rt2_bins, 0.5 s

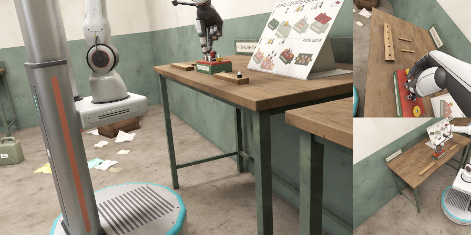R 498 -134 963, -6 -4 -100, 80 60 -7, 2, tips 22 56 176, 33 85 177, 8 73 177, -15 61 80, -31 59 72. Base. Camera -375 -1227 1058, 50 82 -28, 83 -55 -11

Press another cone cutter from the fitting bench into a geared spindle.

0 128 127 113 126 128 128 255 128 136 125 128 127 128 128 124 126 128 129 127 127 128 127 128 128 128
